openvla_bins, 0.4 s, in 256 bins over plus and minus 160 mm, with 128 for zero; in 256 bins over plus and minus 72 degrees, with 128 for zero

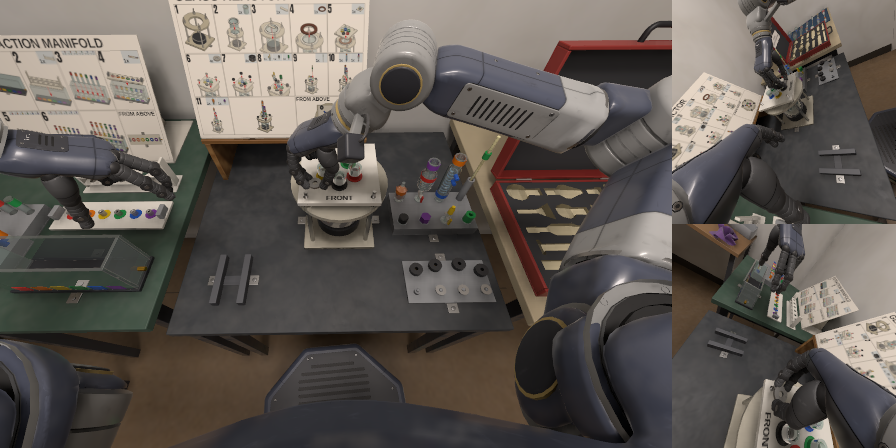R -38 -77 470, 0 54 84, -95 -27 18, 16, tips 15 31 124, 24 61 125, 6 63 125, -10 43 56, -22 42 51. L -322 -28 403, 0 53 85, -86 43 -27, 96, tips 15 11 123, 24 -105 124, 6 -105 125, -10 -40 66, -22 -39 59. Base. Camera 569, 0 -54 -84

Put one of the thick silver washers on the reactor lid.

113 128 142 128 128 128 1 128 128 128 128 128 128 128 128 128 128 128 128 128 128 128 128 128 128 128 128 128 255 128 128 128 128 128 128 128 128 128 128 128 128 128 128 128 128 128 128
